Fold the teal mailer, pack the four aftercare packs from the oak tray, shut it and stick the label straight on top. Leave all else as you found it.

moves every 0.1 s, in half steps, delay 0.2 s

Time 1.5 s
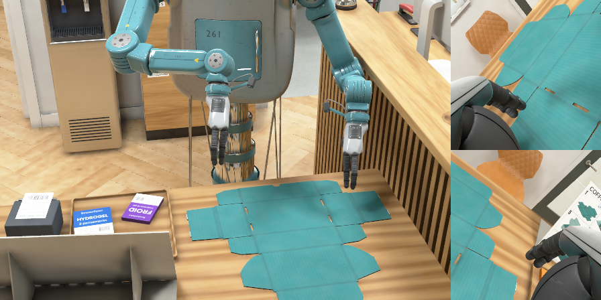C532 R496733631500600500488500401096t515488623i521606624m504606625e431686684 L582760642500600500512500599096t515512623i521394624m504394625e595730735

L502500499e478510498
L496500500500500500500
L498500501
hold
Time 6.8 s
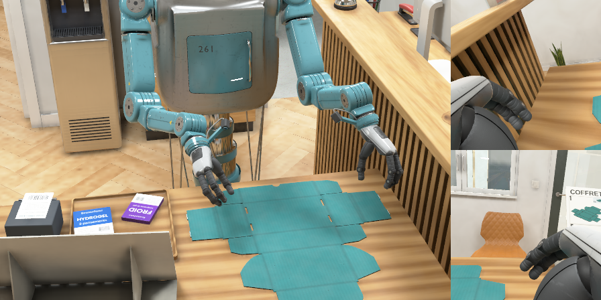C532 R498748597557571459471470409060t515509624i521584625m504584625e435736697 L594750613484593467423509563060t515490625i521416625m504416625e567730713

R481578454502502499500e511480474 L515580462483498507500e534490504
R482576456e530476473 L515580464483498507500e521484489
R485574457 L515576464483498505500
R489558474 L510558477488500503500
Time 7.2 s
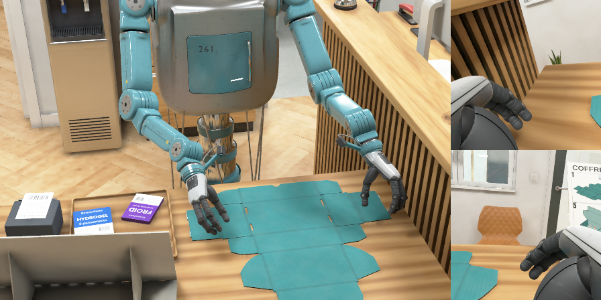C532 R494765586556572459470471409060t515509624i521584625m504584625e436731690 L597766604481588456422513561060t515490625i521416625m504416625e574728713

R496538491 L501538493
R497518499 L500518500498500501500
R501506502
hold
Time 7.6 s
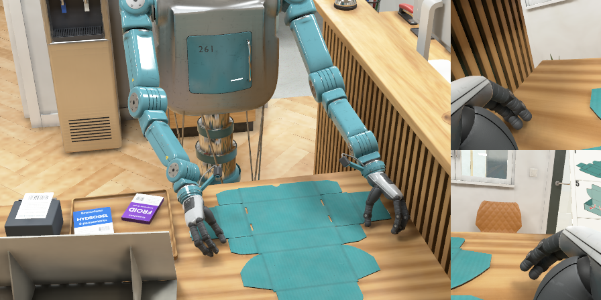C532 R492774583557571459470471409059t516510624i521584625m504584625e442728687 L599775601480585451422516560060t516490625i521416625m504416625e573725709

R500504500503500501500
Rt498499500 Lt499501500
Rt498498500
R501504502 L498504501
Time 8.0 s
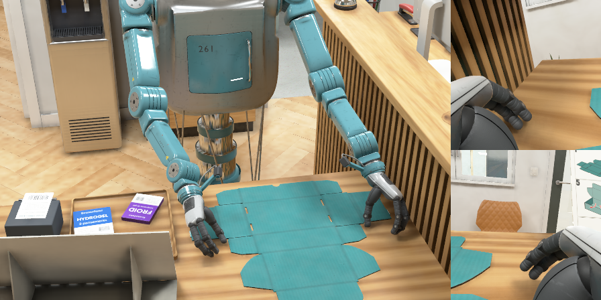C532 R493774583557572460470472409059t517510624i521584625m504584625e442727687 L599775601479585451422515560060t516490625i521416625m504416625e573725709

R503504507t497498500 L493504505
R507502512 L489504511
R509502516t497497500 L486504514
R509502516t497496500 L484502515
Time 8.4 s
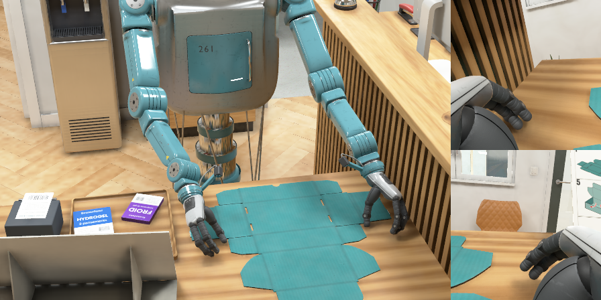C532 R493774584557572460470472409058t516511625i521584625m504584625e442729688 L597775602479585451421515560059t516490625i521416625m504416625e573727711

R503504523 L487502520
R495504530t498495499 L489502526t498502500
R490504539 L489502537t498503500
R486504546 L486504546t498503499
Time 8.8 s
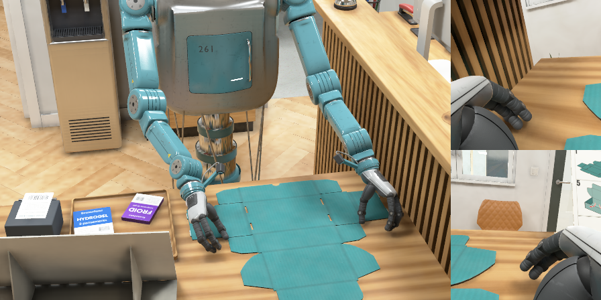C532 R494774589557572460470472409058t515511624i521584625m504584625e439733693 L595775606479585451421515560059t516489625i521416625m504416625e572732716

R486504555t497495500 L485504554t498503499
R484504561 L485504558
R484504561 L484504561t498504500
R482504563e463526554 L484504562
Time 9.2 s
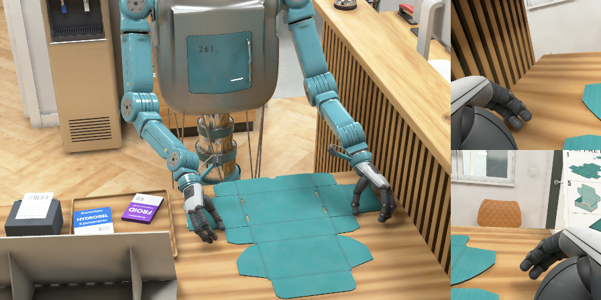C532 R491774599557572460470472409060t515509624i521584625m504584625e433739703 L592775617480585451421516560059t515490624i521416625m504416625e571739728

R482504563e465522553 L484504561
R484504561e470520553 L483504559
R486504555t497497500e475516551 L484504556t497502500
R486504551e478512546 L486504551
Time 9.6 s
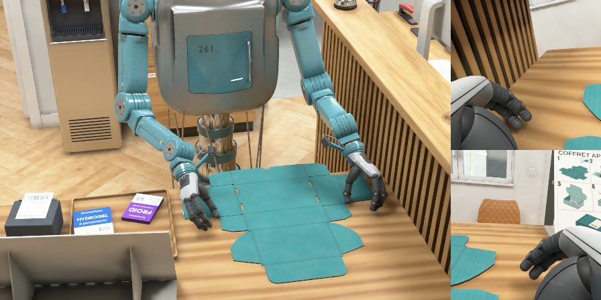C532 R487774612557572460470472409061t515508624i521584625m504584625e426744714 L588775630480585451421515560060t516491624i521416625m504416625e570744741

R489506543t497498500e482508540 L489504541
R492502533e486506529 L491502532
R496490517e487502512 L497490514
R498474501t499501500i500497500m500497500e490498496 L500474500
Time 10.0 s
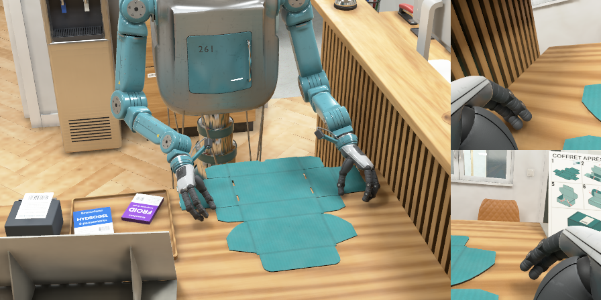C532 R485774621557572460470472409060t515509625i521584625m504584625e422746722 L586775639479585451421515560060t515491624i521416625m504416625e569746750

R502456495t501509500i500492500m500492500e490494487 L501456493t500500501
R501450497t502511500i500488500m500488500e488494487 L500450496t502498500
R500466500t502511500i500488500m500488500e492496490 L500466500
Rt501510500m500493500e497498497
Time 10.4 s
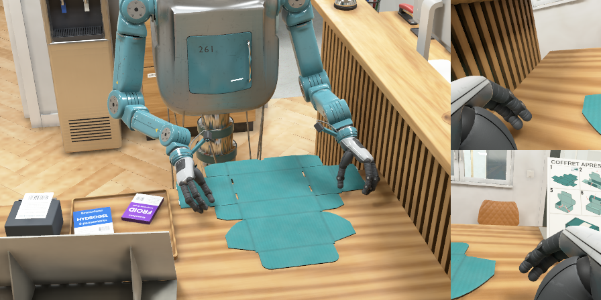C532 R485766621556572460470472409047t514515625i521577625m504577625e420745720 L586767638480585451421515560062t514492625i521416625m504416625e571745748

Rt501509500i500495500m500495500
R500500500t500502499i500497499
Rt501511497i500489498m500493498 L500500500
Rt500500499i500499500m500499500
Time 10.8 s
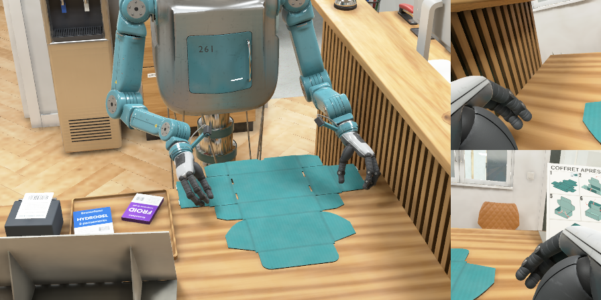C532 R485764621556572460470472409028t515525624i521568625m504569625e419745719 L586765638480585451421515560060t515491624i521416625m504416625e571745748

Rt501508498i500496499m500498499e477490481
Rt499496502i500504501m500502501e455480462
R499500498t500500501i500499500m500499500e448472452
Rt500507499i500495499m500497499e452466450
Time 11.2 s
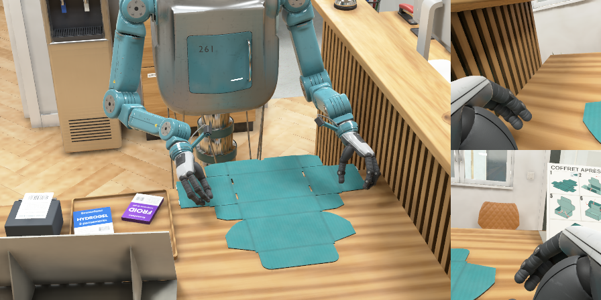C532 R485764621556572460470472409020t516530623i521564624m504566625e415743716 L586765638479585451421515560060t515491624i521416625m504416625e571745748

Rt500499500i500502500m500501500e456462449
Ri500504501m500502501e459460447
R500500500500500500500e466456447
Re473454449
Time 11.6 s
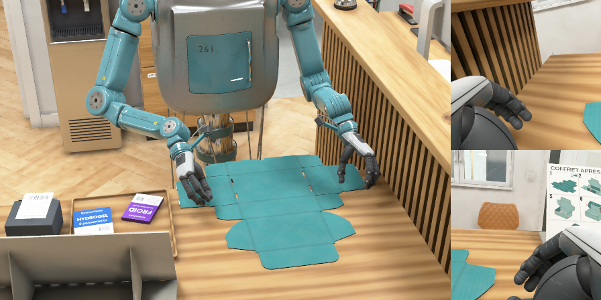C532 R485764621556572459470472409021t515529624i521565625m504566625e406736705 L586765638480585451421515560060t515491624i521416625m504416625e571745748

Re477452449
R497502499e483458457
R497500499e490476476
Re496492491
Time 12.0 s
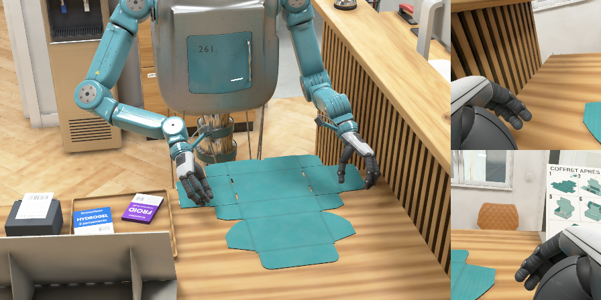C532 R485764621556572459470472409025t515527624i521567625m504567626e401726695 L586765638480585451421515560060t515491624i521416625m504416625e571745748

hold
hold
hold
R497500488501496493500t500494501i500506500m500506500 L467502520493502509500t500495500i500505500m500505500e490504530
R493500477506492487500t500488501i500512500m500511500 L434504540486506519500
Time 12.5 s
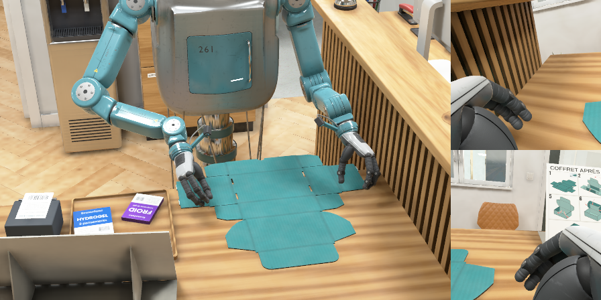C532 R485764621556572459470472409025t515527624i521567625m504567626e400725694 L586765638479585451421515560060t515491624i521416625m504416625e571745748

R489498472507490484500t500484500i500516500m500516500 L421504549483506522500t500495500i500505500m500505500
R489498474505490485500t500482500i500517500m500517500 L422504547483506522500t500496500i500505500m500505500e484506571
R491500473504490483500t500482500i500517500m500517500 L422506547483506522500t500496500i500505500m500505500e487500570
R493498473506490483500t500483500i500516500m500517500 L422506547483508522500t500496500i500505500m500505500e487496568
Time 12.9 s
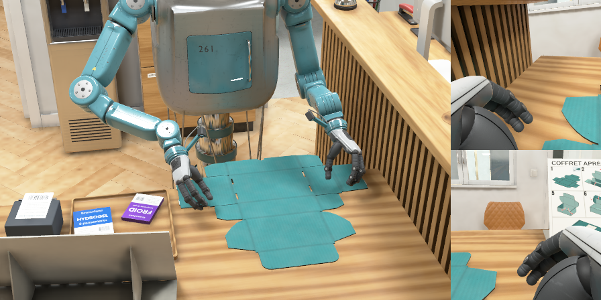C532 R484764616565568465473477406051t515514625i521580626m504581626e398723693 L572766646468577444422511561050t515486624i521421625m504421625e566747762

R491498471507492484500t500483498i500516498m500518499 L420506548483508522500t500496500i500505500m500505500e483492565
R491500471507492484500t500488498 L422506547483508522500t500496500i500505500m500505500e486490562
R493502473504490483500i500506499 L422506547483506522500t500496500i500505500m500505500e481488560
R495502472504490483500i500503500 L422506547483506522500t500496500i500505500m500505500
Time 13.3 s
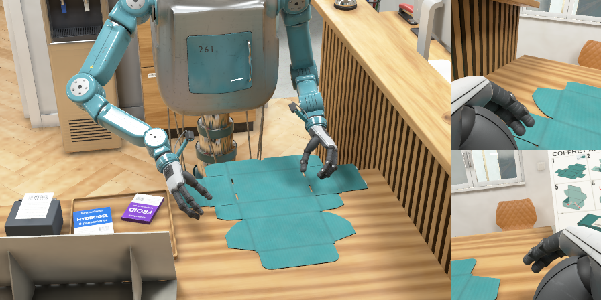C532 R482764611575561473477484404095t515492624i521602625m504603626e398721691 L555766656453563438424507564039t515481624i521427625m504427625e562746776

R495504472507492484500 L419506546483508522500t500496500i500505500m500505500
R497504471507492484500 L419506546483508522500t500496500i500505500m500505500
R502508473505490485500 L421508545483508522500t500496500i500506500m500505500
R505512474505490485500 L423510544485506521500t500496500i500506500m500505500
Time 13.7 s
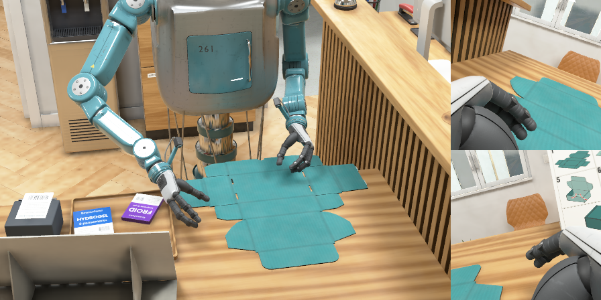C532 R482764605583552480483491402096t515488623i521605624m504606625e400720689 L538767666441547434426503567028t515477624i521433626m504434625e553743788

R508516477507492484500 L432524540489504515500t500496500i500506500m500505500
R511516478506492483500 L446538531495502509500t500496500i500506500m500505500
R511518480504492483500 L468536517t500496500i500506500m500505500
R512518482505492485500 L489526505t500495500i500506500m500505500
